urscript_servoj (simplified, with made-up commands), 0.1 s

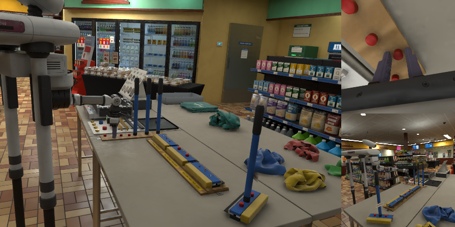R joints -75 77 94 96 103 88 22, 710 224 26, -1 0 -100, -70 -72 1, 27. Torso joints 675. Base. Camera -286 -1088 583, 73 64 -24, 66 -74 6
servoj([-1.3015, 1.3467, 1.6405, 1.6784, 1.7973, 1.5386, 0.3827])
rq_move(193)
set_torso([0.675])
set_base([0.000, 0.000, 0.0000])

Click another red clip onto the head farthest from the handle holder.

rq_move(255)
set_base([0.000, 0.000, -0.0002])
